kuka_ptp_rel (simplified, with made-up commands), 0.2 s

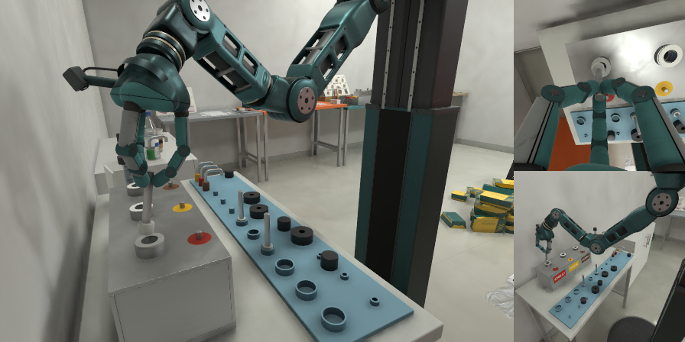R joints -15 42 87 22 -82 150, 636 191 245, 20 7 -98, -64 -75 -18, 5, tips 0 -10 151, 9 5 152, -11 6 152. Torso joints 698. Base. Camera 661 612 376, -40 -86 -31, -90 43 -4

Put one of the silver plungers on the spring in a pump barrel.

PTP_REL {A1 -0.45, A2 -0.75, A3 -0.19, A4 -1.20, A5 0.98, A6 -0.09}
GRIP(12.3)
